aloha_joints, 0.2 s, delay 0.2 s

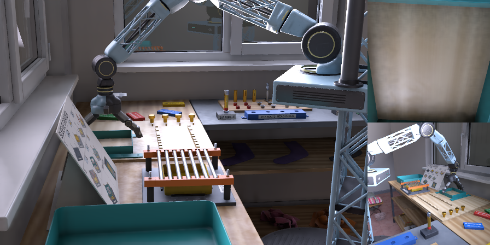R joints -5 62 26 80 -33 46 13, 786 290 43, -1 0 -100, 87 50 -1, 152, tips 0 -120 156, 30 119 160, 0 119 160, -30 118 160. Torso joints 514. Base. Camera -197 1828 627, 38 -88 -28, -92 -40 0
[-0.095, 1.078, 0.462, 1.404, -0.572, 0.804, 0.232, 1.00, 0.000, -0.120, 0.156, 0.030, 0.119, 0.160, 0.000, 0.119, 0.160, -0.030, 0.118, 0.160, 0.514, 0.000, 0.000, 0.000]

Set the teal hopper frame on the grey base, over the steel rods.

[-0.100, 1.092, 0.452, 1.402, -0.577, 0.784, 0.235, 1.00, 0.000, -0.119, 0.156, 0.030, 0.119, 0.160, 0.000, 0.119, 0.160, -0.030, 0.118, 0.160, 0.515, 0.000, 0.000, 0.000]
